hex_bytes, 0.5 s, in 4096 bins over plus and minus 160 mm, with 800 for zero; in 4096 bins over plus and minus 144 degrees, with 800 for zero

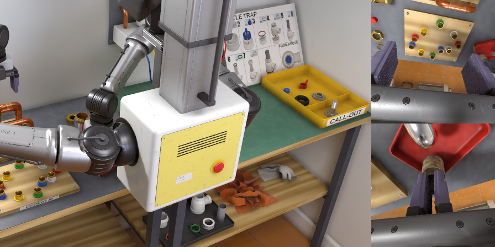R -151 1088 1430, 0 100 0, 94 0 33, 8. L -455 894 1417, 0 100 0, 83 0 56, 94. Camera 1172, 6 56 83, 99 -11 0

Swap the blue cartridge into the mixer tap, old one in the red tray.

8018008DF800800800A88800800800800800800000
